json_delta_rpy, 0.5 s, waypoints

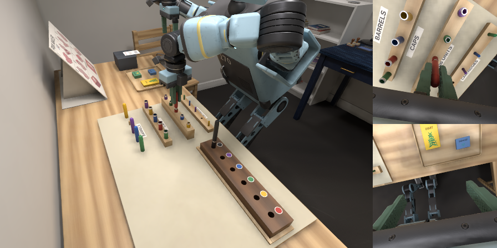R 340 -207 245, 0 0 -100, 0 -100 0, 110. L 473 137 112, 0 -1 -100, -97 -24 0, 13. Base. Camera 759 741 534, -38 -68 -63, -88 47 2

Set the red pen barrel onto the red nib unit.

{"right": {"position": {"x": 0.1, "y": 0.0, "z": -0.1}}, "left": {"position": {"x": -0.4, "y": -0.2, "z": -5.5}, "grip": 0.00}, "base": {"forward": -0.1, "left": 0.1, "turn_left": 0.0}}
